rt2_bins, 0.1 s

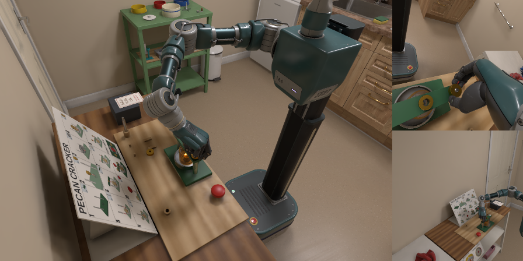R 492 65 133, 1 0 -100, -75 67 0, 23, tips 15 26 124, 24 64 125, 6 64 126, -10 43 56, -22 42 51. Base. Camera 728 528 746, -32 -64 -70, -90 44 2

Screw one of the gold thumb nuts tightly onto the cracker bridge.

0 128 128 128 129 128 89 235 128 129 128 128 128 128 128 128 128 128 128 128 128 128 128 128 128 128
